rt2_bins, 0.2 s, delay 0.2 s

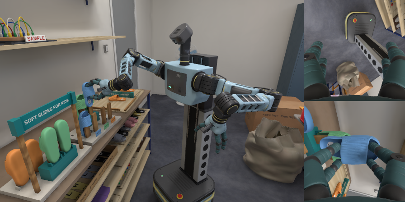R 612 -129 282, 62 -73 -29, 14 -27 95, 49, tips 18 -32 131, 19 33 131, -19 33 131, -19 -33 131. L 243 415 137, -13 -37 -92, 6 -93 36, 112, tips 19 66 131, 19 -66 131, -19 -66 131, -19 66 131. Base. Camera 818 876 594, -48 -80 -37, -86 52 -2

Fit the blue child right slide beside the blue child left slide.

0 127 128 127 128 128 128 151 128 128 128 128 128 128 128 128 128 128 128 128 128 128 128 128 128 128 0 128 128 128 128 128 128 128 128 128 128 128 128 128 128 128
